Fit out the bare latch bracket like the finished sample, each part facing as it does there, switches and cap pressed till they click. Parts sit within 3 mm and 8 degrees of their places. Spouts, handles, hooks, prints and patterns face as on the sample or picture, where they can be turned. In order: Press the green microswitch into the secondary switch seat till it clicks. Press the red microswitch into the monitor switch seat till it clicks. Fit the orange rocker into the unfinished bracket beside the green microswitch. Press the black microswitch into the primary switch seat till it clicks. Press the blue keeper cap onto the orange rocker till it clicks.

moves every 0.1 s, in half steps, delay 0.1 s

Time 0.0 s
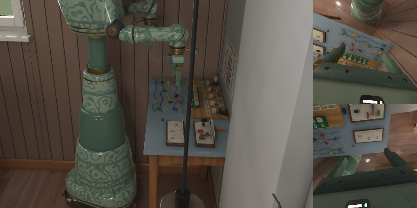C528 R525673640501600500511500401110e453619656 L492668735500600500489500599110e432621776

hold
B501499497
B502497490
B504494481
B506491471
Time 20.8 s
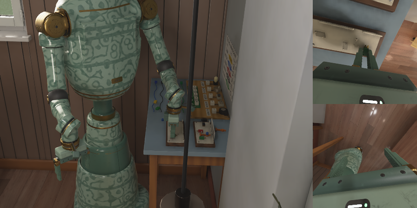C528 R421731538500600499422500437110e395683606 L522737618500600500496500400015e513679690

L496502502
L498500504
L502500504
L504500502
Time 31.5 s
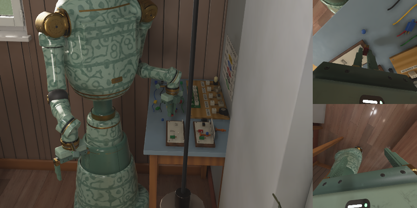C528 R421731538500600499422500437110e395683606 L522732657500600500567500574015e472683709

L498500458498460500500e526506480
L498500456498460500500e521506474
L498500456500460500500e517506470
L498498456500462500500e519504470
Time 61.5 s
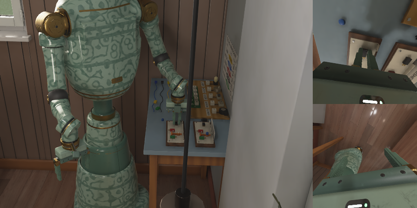C528 R421731538500600499422500437110e395683606 L529739651500600500600500496025e508678720

hold
hold
L500496498
L500486498e494504497
L498472502
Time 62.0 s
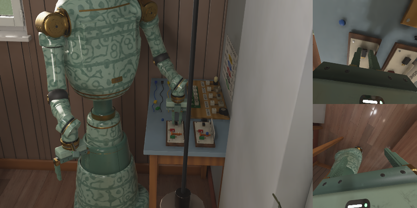C528 R421731538500600499422500437110e395683606 L529738651500600500600500497023e508678720

L487460511
L474458524500498500505
L449478545
L430504561500500500503
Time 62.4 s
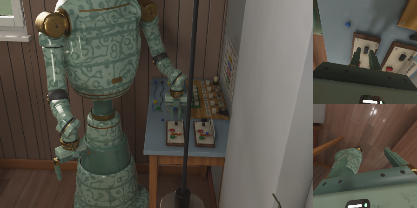C528 R421731538500600499422500437110e395683606 L525730654500600500600500497028e505677726

L427518563
L441520552
L467512529502498502500
L489504511
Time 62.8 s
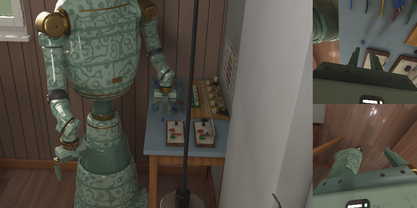C528 R421731538500600499422500437110e395683606 L512733666500600500600500497031e498674737

hold
L500500500500500500500
hold
hold
L500520500
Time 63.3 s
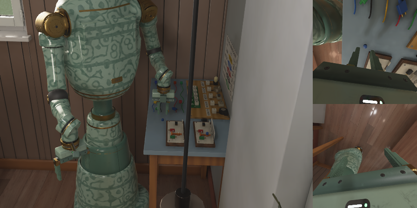C528 R421731538500600499422500437110e395683606 L511733666500600500600500498031e498674737

L500538502
L500546502
L500540502
L500532500
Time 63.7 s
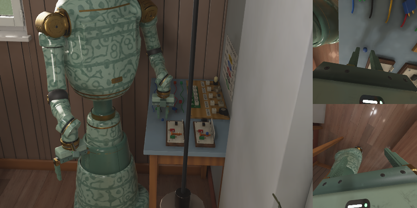C528 R421731538500600499422500437110e395683606 L511742666500600501600500498031e499674736

L500522500
hold
L500508500
hold
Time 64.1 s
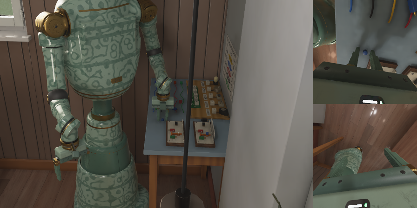C528 R421731538500600499422500437110e395683606 L511744666500600500600500498031e499674736

hold
L500502500
L500496502500500500491
L500494502
hold
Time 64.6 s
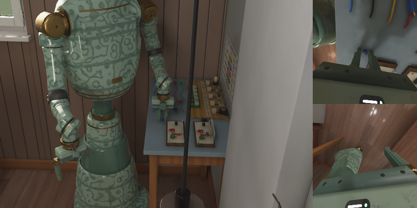C528 R421731538500600499422500437110e395683606 L511743666500600500600500498022e498674736

L500498500
L500500500500500502479
hold
hold
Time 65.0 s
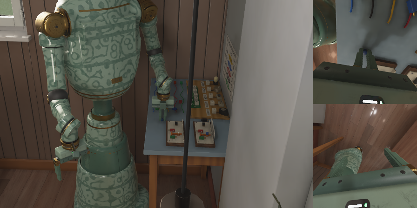C528 R421731538500600499422500437110e395683606 L511743666499600500600501498012e499674736

hold
L500494500
L502470500
L505444492e494502499
L518446462
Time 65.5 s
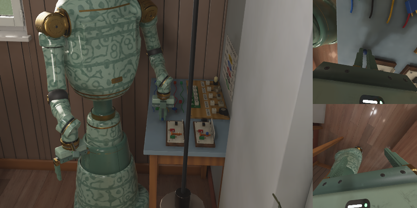C528 R421731538500600499422500437110e395683606 L512737666500600500600500498012e498674736

L531464427
L544482404
L546494398
L546498400
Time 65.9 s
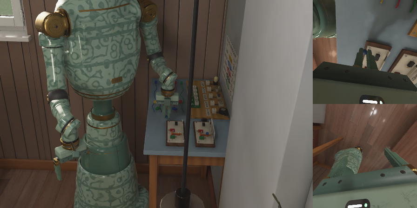C528 R421731538500600499422500437110e395683606 L519732651499600501600501498012e502680718

L543498406498502498500
L538498417
L531500433
L521500452
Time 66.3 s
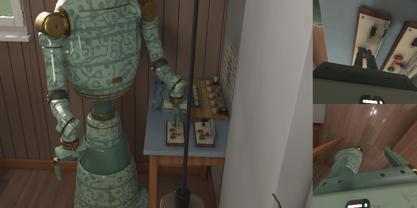C528 R421731538500600499422500437110e395683606 L527733632500600501600500497012e508681700

L513502469
L505500486
L502500496
hold
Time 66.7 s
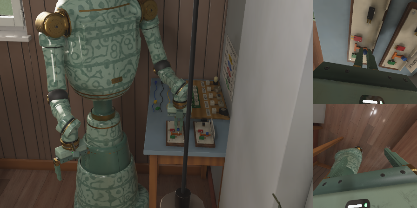C528 R421731538500600499422500437110e395683606 L530733626500600500600500497012e509681696

hold
L500508498
L500514496
L501514494
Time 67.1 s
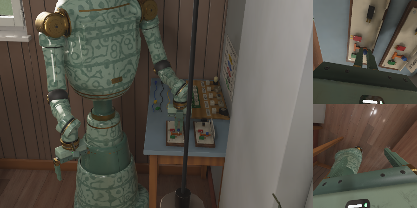C528 R421731538500600499422500437110e395683606 L530734626500600500600500497012e509681695

L500508496
L500506498
L500508500
L500506500
